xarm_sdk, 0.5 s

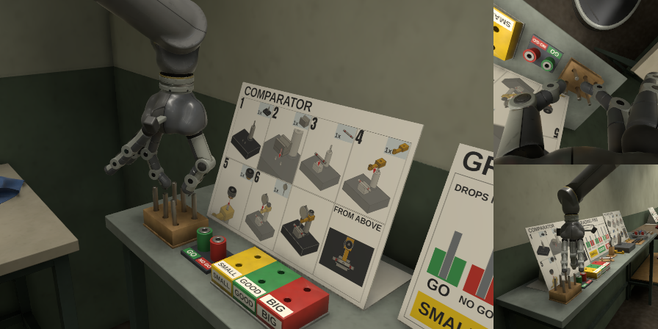R 547 85 132, -5 6 -100, -68 73 8, 25, tips 0 -29 175, 30 121 160, 0 19 176, -30 121 160. Camera 299 -718 481, 42 84 -36, 90 -44 1
arm.set_servo_cartesian([547.5, 84.9, 132.0, 175.5, 0.1, -137.1])
arm.set_gripper_position(138)
arm.move_thumb(0.0, -29.4, 174.7)
arm.move_index(30.3, 121.0, 160.3)
arm.move_middle(0.0, 18.5, 175.9)
arm.move_ring(-30.3, 121.1, 160.3)

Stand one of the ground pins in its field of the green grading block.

arm.set_servo_cartesian([543.3, 89.9, 96.7, 177.3, 1.1, -137.1])
arm.set_gripper_position(99)
arm.move_thumb(0.0, -23.1, 175.6)
arm.move_index(30.3, 124.5, 156.8)
arm.move_middle(0.0, 16.4, 178.2)
arm.move_ring(-30.3, 124.5, 156.7)
